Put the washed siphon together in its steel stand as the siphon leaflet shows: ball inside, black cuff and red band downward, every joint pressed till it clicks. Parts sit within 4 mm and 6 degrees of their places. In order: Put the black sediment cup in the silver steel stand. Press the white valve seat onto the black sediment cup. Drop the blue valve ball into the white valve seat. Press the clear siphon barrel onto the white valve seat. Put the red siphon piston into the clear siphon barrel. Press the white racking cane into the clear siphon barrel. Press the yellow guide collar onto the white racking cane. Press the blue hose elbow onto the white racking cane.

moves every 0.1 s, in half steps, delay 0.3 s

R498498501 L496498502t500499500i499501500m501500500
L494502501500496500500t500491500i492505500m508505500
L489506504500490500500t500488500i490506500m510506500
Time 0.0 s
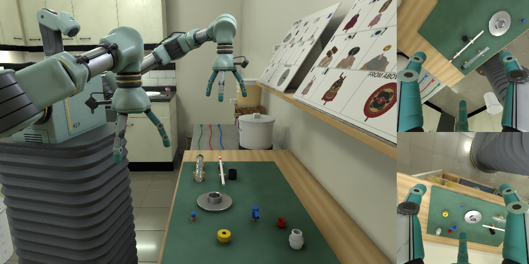C516 R457552405500600500524500597142t500418647i571541647m429541647e419514350 L522533495500600500476500403142t500582647i571459647m429459647e472486544

L481516506500482500500t500489500i490505500m510506500
L471524509500474500500t500492500i490505500m509505500
L462532509500466500500t500494500i490505500m510506500
L457538512500460500500t500495500i491506500m510505500
L454542512500456500500t500495500i491506500m509505500
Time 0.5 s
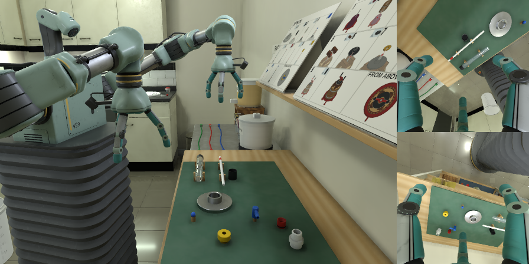C516 R457552405500600500524500597142t500418647i571541647m429541647e419514350 L520534495500600500482500402121t500569647i559466647m440466647e472487545

L454542512500456500500t500493500i490506500m510506500
L457540510500458500500t500492500i491505500m508505500
L462534509500464500500t500491500i496502500m504502500
L470526507498470501500t500492500i498501500m503502500
L478516505498478501500t500502500m501501500
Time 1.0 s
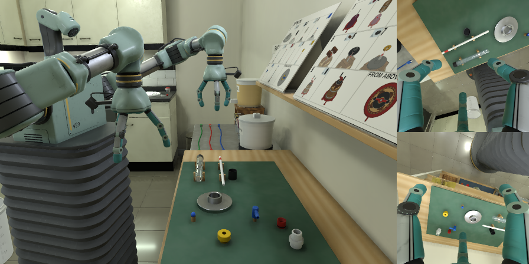C516 R457552405500600500524500597142t500418647i571541647m429541647e419514350 L512543497500600501510501400092t500559647i545474647m455474647e472492554

L486510503500486500500t500495500i487508498m513508498
Lt500496500i499501500m501500500
Li502499500
L496498502t500498499
L496498502
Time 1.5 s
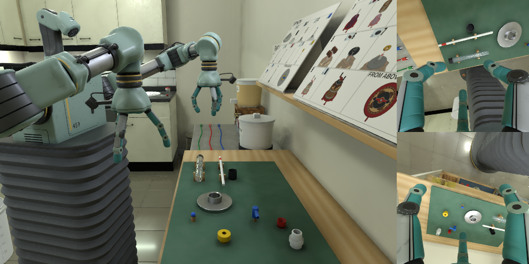C516 R457552405500600500524500597142t500418647i571541647m429541647e419514350 L507547498500600500527500404073t500551647i536480646m464480646e472496559

Lt500499500
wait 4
L496496500
L494496501
hold
L496496502
hold
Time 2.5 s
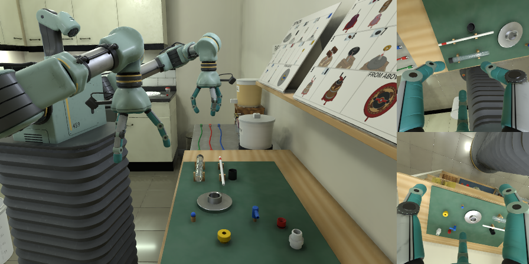C516 R457552405500600500524500597142t500418647i571541647m429541647e419514350 L507548498500600501528501404077t500547647i540477647m460476647e472496559

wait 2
B501499501
B507496506
B517491514
B528485524
B538479532
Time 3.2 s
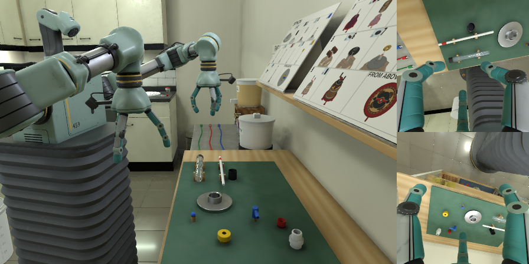C516 R457552405500600500524500597142t500418647i571541647m429541647e420514350 L507547499500600501528501404077t500547647i540477647m460476647e472496559

B545476537
B548475539
B547475539
B543477536
B536481531
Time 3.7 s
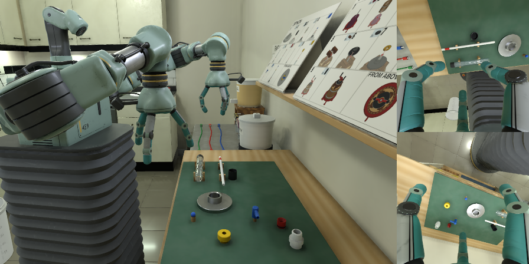C516 R476552402500600500515500599142t500418647i571541647m429541647e444515344 L518548499500600500536501407077t500547647i540477647m460476647e478496556

B526486523
B515492513
R491494505
hold
hold
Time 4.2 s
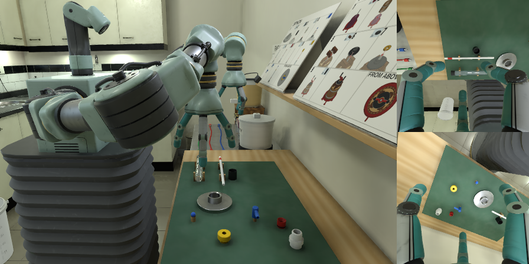C516 R502552399500600500503500600142t500418647i571541647m429541647e476514338 L532548501500600501547501412077t500547647i540477647m460476647e484496554

hold
hold
hold
hold
hold
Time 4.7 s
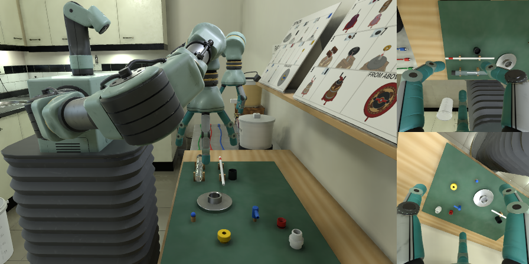C516 R502551400500600500503500600142t500418647i571541647m429541647e478514338 L531547502500600500547500412077t500547647i540477647m460476647e485496554

hold
hold
hold
hold
R506504499500494500500t500504500i497498500m503498500 L497506495500494500500t500496500i496502500m504502500
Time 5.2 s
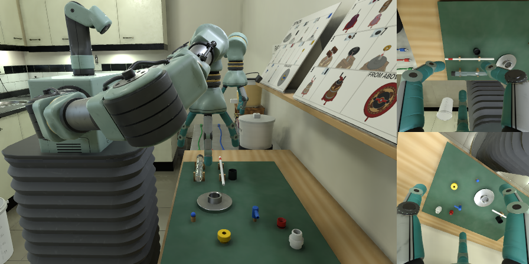C516 R503552400500600500503500600142t500418647i571541647m429541647e479514338 L532547502500600501547501412077t500547647i540477647m460476647e485496554

R512512498499486498500t500512500i490494500m510494500 L495516491500486500500t500495500m504503500
R525520495498476496500i490494500m510494500 L494528485500476500500t500495500i496502500m504503500
R534528495496468497500t500509499i491495499m509495499 L491540480500466500500t500495500i496502500m505503500
R545536494495460496500t500506500i491495500m509495500 L491550475500458500500t500499500i499501500m501501500
R552542494495454496500t500505500i490494500m510495500 L491558471500452500500t500493498i491505498m509505497
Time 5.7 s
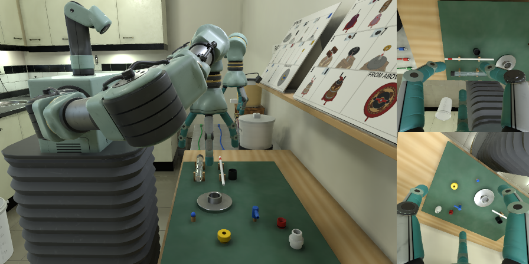C516 R504552400500600500500500600136t500424647i566538647m434538647e479515338 L532548501500600501550501413071t500544647i538478647m462478647e486496554

R553544494495450496500t500506500i490494500m510494500 L492560468500450500500t500498500i497502500m502501500
R555544493495450496500t500507500i490494500m510494500 L492562468500448500500t500494499i493504499m508504499
R555544493496450493500t500508500i490494500m510494500 L489562467499448498500t500501501i502499501m498499501
R555544493496450493500t500508500i490494500m510494500 L490562469499448498500
R555544493496448493500t500508500i490494500m510494500 L490562469499448498500
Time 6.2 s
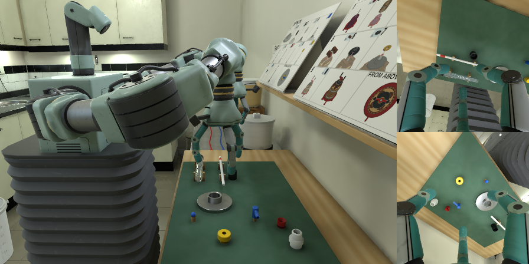C516 R513560399502600498473503596104t500436647i550529647m450529647e480516339 L531558496500600501572501431056t500537646i531482646m469482646e489503553

R555544493495448496500t500508500i489494500m510494500 L492562468500448500500i501499500
R555546493495450496500t500509500i491495500m509495500 L492564468500448500500
R557546492495450496500t500511500i495497500m505497500 L492562468500450500500
R555546493494450494500t500512500i497498500m504498500 L490564469500448500500
R555544493494450494500t500505500 L490562469500448500500
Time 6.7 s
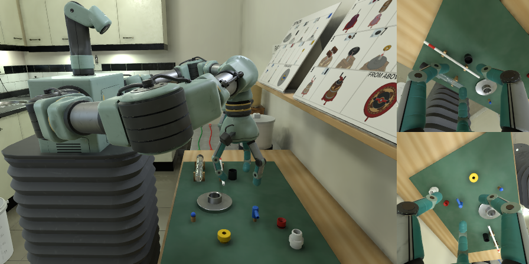C516 R525569397507600497441507581072t500449647i535520647m465520647e482519341 L530571490500600501592500461059t500537647i533481647m468482647e493512550

R555544493496450493500t500507498i488494496m512493496 L490562469499448498500
R555544493497450495500t500504500i499500500m501500500 L490560469499450498500
R554546491497448495500t500506499i495497498m505497498 L492554473499456498500
R555544493494448494500t500502501i505503502m495503502 L492546477500462500500
R554544491494450494500i504502501m496502501 L493532483500472500500
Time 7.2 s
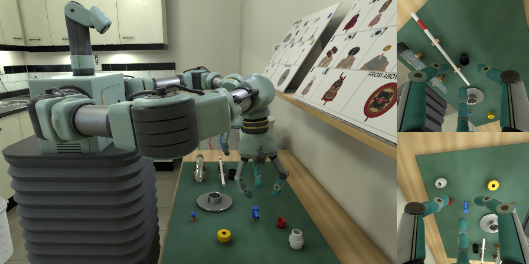C516 R537579395511599496417511555050t500463646i527515646m473515646e485523344 L528585484500600501600500495059t500537647i532481647m468481647e497523546

R553542492494452494500 L494522489500480500500
R548538492497458495500 L496512493500488500500
R540532494497464495500
R529524495498472496500
R520514498498480496500
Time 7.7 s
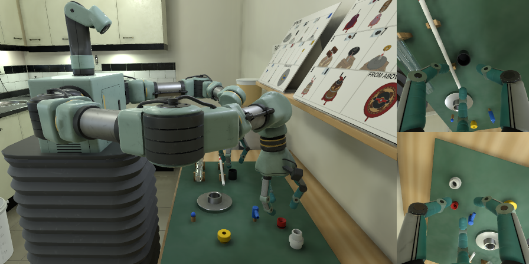C516 R548589394515599498404515523049t500467647i528516647m472516647e487527347 L527594479500600501598500521059t500537647i532481647m468481647e499530543

R511506499499488498500
R503502501
hold
R498498501
hold
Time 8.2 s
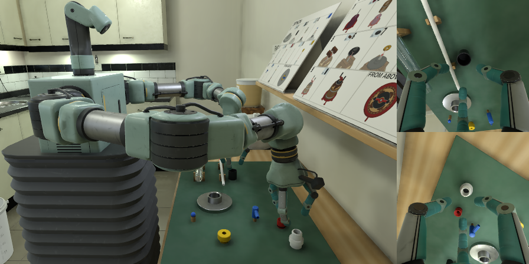C516 R555594393517599500402517504050t500467647i529517647m472516647e489530349 L527595478500600501597500523059t500537647i532481647m468481647e499531543

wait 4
R496494502
R495494503
hold
R496496500
hold
hold
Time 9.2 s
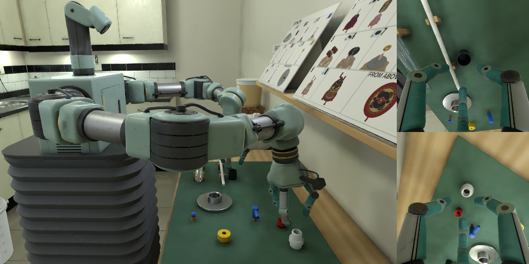C516 R555594393517599500401517503050t500467647i529517647m472516647e489530350 L527595478500600501597500523059t500537647i532481647m468481647e499531543

L501508511t500494500i496503500m504502500
L505520518
L507530526t500494500i496503500m504502500
L508534527t500494500i496502500m504502500
L506534524t500494500i496502500m504502500
L504532516499500498500t500494500i496502500m504503500
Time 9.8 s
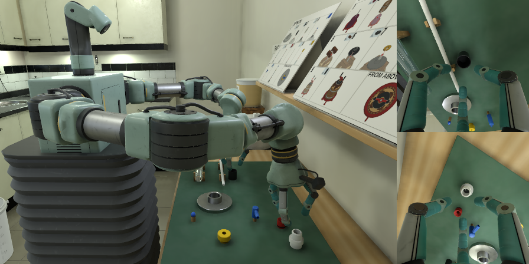C516 R555594393517599500402517503050t500467647i529517647m472516647e489530349 L528597480500600501597500523050t500532647i529483647m471483647e499532543

L500530509t500494500i496502500m504503500
L498526505t500495500i496502500m504503500
L497518504t500494500i496502500m504502500
Lt500494500i496502500m504502500
Lt500499500i499500500m501500500
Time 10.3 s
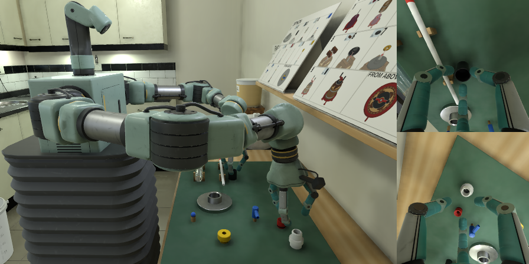C516 R555594393517599500402517503050t500467647i529517647m472516647e489530349 L529604483500600500597500523035t500523647i524486647m476487647e497536546

Lt500496498i494503498m506504498
Lt500492496i489506495m511507495
Lt500489495i486508493m515508493
hold
hold
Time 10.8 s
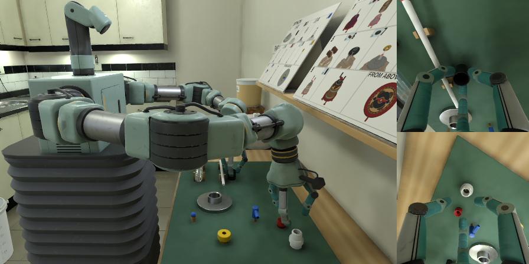C516 R555594393517599500402517503050t500467647i529517647m472516647e489530349 L529605484500600500597500523029t500519647i521488647m479488647e497537546

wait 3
L493498499t500495498i493504498m507504498
L489498497t500499500i499500500m501500500
Lt500502500i501499500m499499500
Lt500503500i502499500m498499500
Lt500504500i503498500m497498500
Lt500509500i506497500m495497500
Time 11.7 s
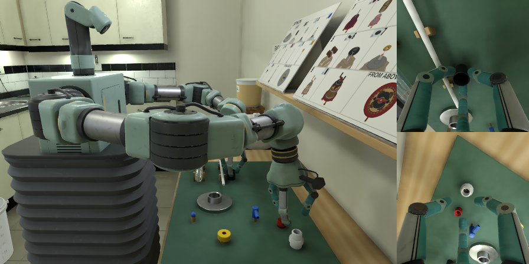C516 R555594393517599500401517503050t500467647i529517647m472516647e489530349 L529605484500600500597500523030t500519647i521487646m478488647e497537546

Li504498500m497498500
Li501500500m499499500
hold
Lt500495500i493504500m505502500
Li491505500
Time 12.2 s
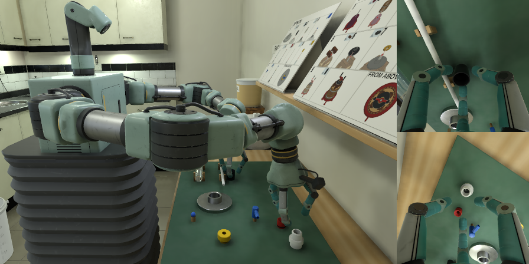C516 R555594393517599500401517503050t500467647i529517647m472516647e489530349 L528606483500600500597500523044t500529647i527485646m474485647e497538546

Lt500495500i496502500m505503500
Lt500495500i496502500m505503500
Lt500498499i497501499m503502499
Lt500496498i492504497m507504497
Lt500492496i487507494m512506494
Lt500491496i486508493m514507493
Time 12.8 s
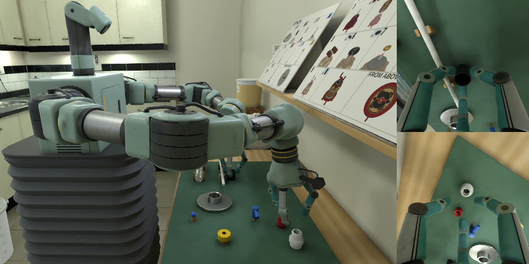C516 R555594393517599500402517503050t500467647i529517647m472516647e489530349 L528605483500600500597500523032t500523647i521489647m478488647e497538546

hold
hold
L496480497i487506494
L497462486
L499450460500502500500
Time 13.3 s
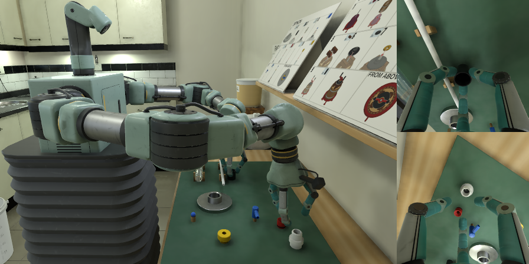C516 R555594393517599500402517503050t500467647i529517647m472516647e489530349 L528606483500600500597500523028t500522646i519490646m480489646e497538546

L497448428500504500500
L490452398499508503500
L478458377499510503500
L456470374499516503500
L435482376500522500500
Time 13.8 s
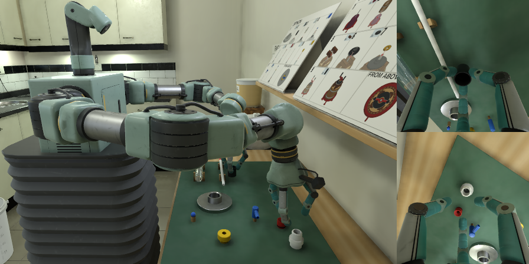C516 R555594393517599500402517503050t500467647i529517647m472516647e489530349 L528600479500600500597500522028t500522645i519490646m480489646e499534542

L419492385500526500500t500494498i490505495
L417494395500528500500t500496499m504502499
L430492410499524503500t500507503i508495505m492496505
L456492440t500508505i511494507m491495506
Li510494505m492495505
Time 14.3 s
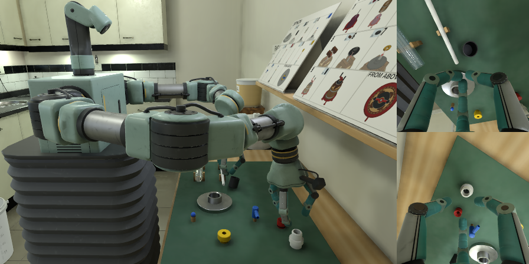C516 R555594392517599500401517503050t500467647i529517647m472516647e489530349 L520594454499600500599501511005t500514642i507496641m492495640e505531523

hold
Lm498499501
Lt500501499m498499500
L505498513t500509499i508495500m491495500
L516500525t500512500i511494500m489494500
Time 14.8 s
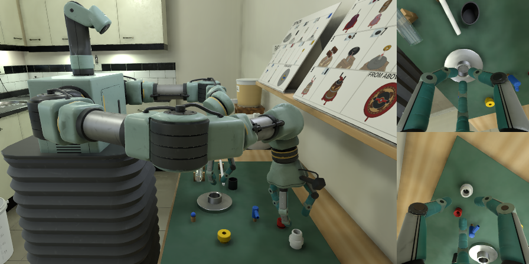C516 R555594392517599500402517503050t500467647i529517647m472516647e489530350 L511593442498600500600502501023t500520647i517490646m483490646e506531512

L531502544501502497500m491495500
L544502563t500505500
L550502571500504496500
L551502572
L542502559499504498500
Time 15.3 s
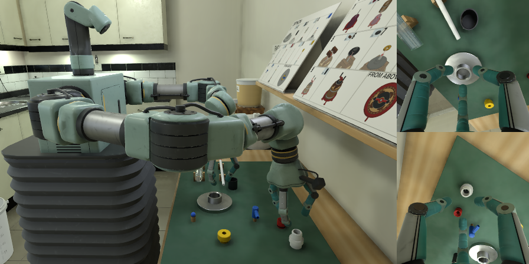C516 R555594392517599500402517503050t500467647i529517647m472516647e489530349 L513594445498600500600502500046t500531647i527485646m473485647e506531515

L529502545
L518500529
hold
hold
L499498503
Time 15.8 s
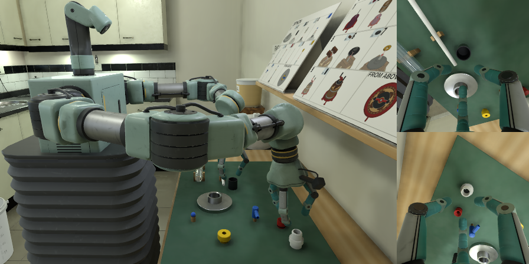C516 R555594393517599500402517503050t500467647i529517647m472516647e489530349 L523595457499600500600501498050t500533646i529484646m472484647e504530525

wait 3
L503508510
L508518519499500498500
L511528528
L512532530
L509534525
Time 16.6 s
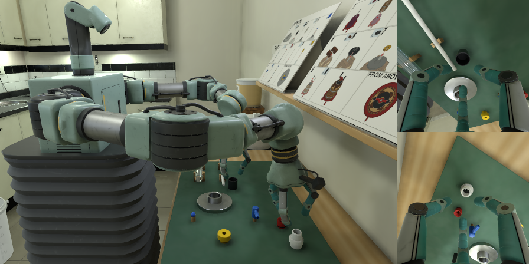C516 R555594393517599500402517503050t500467647i529517647m472516647e489530349 L524595459500600500600500498050t500533646i529484646m472484647e504530526

L507534517
L503530510
L500526504
L499516503
hold
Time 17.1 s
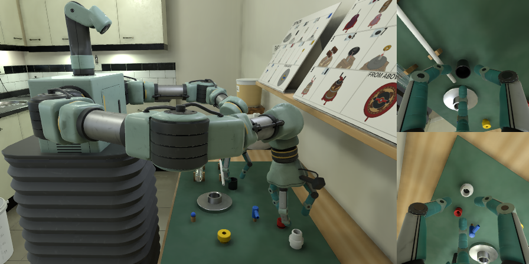C516 R555594393517599500402517503050t500467647i529517647m472516647e489530349 L527602464500600500600500498050t500533646i529484646m472484647e503534530

hold
hold
Lt500496500i497502500m504502500
Lt500488500i490506500m510506500
Li490506500m510506500
Lt500498499i496502499m504502499
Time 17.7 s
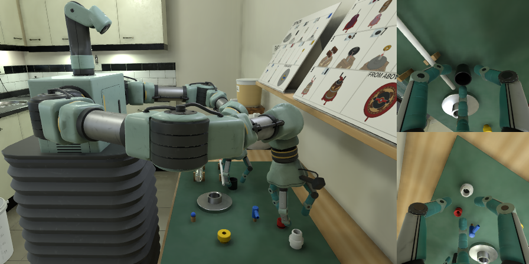C516 R555594393517599500402517503050t500467647i529517647m472516647e489530349 L527605464500600500600500498050t500533646i529484646m472484647e503536530

Lt500495498i492504497m508505497
Lt500490496i488507494m513507494
Lt500489496i487507494m514508494
hold
hold
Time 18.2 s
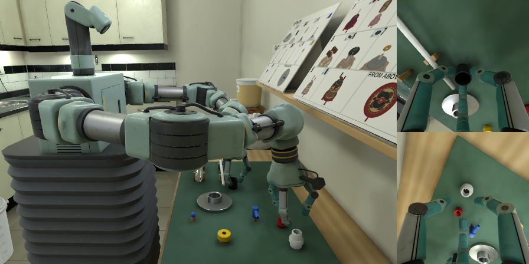C516 R555594393517599500402517503050t500467647i529517647m472516647e489530349 L527605464500600500600500498031t500524646i520489646m480489646e503536530

L498482496
L498468488
L495462462
L490466435
L471466413
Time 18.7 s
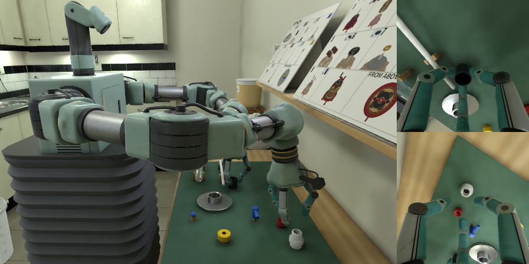C516 R555594393517599500401517503050t500467647i529517647m472516647e489530349 L527605464500600500600500498028t500522646i519489646m481489646e503536530

L449464407
L429460411498500501500
L419462423
L423470439
L435480456
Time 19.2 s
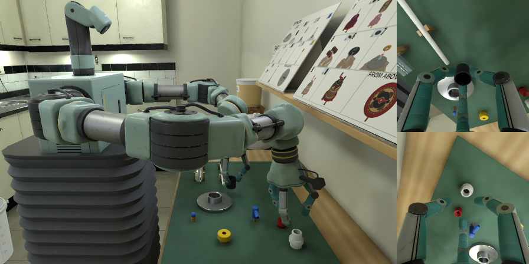C516 R555594392517599500401517503050t500467647i529517647m472516647e489530349 L523598450500600500600500498028t500522646i519489646m481489646e505532520

L455496472
L473508485
L488512495
L494510501
hold
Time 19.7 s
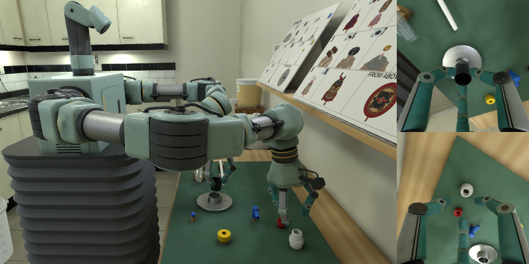C516 R555594392517599500402517503050t500467647i529517647m472516647e489530349 L510594439500600499600500498028t500522646i519489646m481489646e506530510

L496500502
hold
hold
hold
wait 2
L497498504
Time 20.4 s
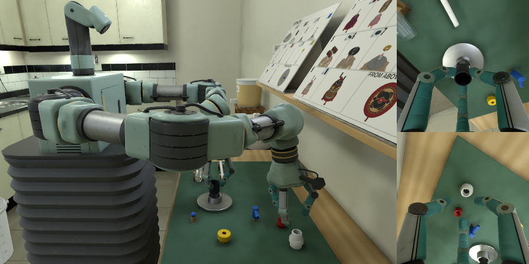C516 R555594392517599500402517503050t500467647i529517647m472516647e489530349 L509595439500600499600500498028t500522646i519489646m481489646e506532509

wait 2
L497498504502500499500
L498500501507500501500
L498504501509500500500
L497508499
L498510501
L498512501
L499512503
L496512502
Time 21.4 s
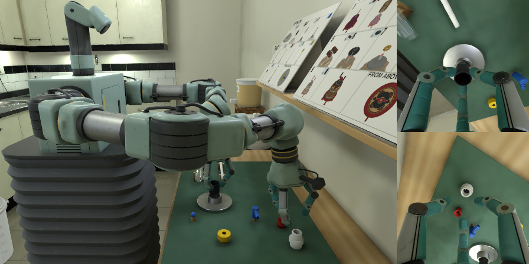C516 R555594392517599500402517503050t500467647i529517647m472516647e489530349 L509596439500600503600500498028t500522646i519489646m481489646e506531507

L496512502
L496512502
L497514504
L498516505i489505496
L498512505
